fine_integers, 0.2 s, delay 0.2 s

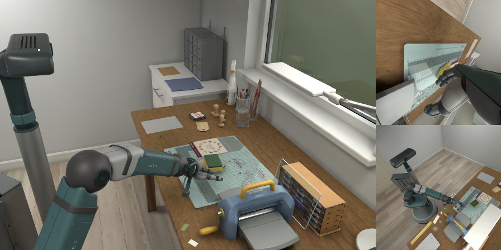R 207 678 106, 70 57 -43, -71 58 -40, 57, tips 15 10 124, 21 81 125, 4 83 125. Camera 559 -225 851, -40 78 -47, 89 45 -1
20713,67837,10615,-10849,16953,1444,5726,1497,986,12446,2103,8089,12534,412,8336,12516

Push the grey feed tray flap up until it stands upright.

22778,63869,10052,-11373,15763,904,5588,1524,1122,12449,2103,8270,12506,413,8228,12489
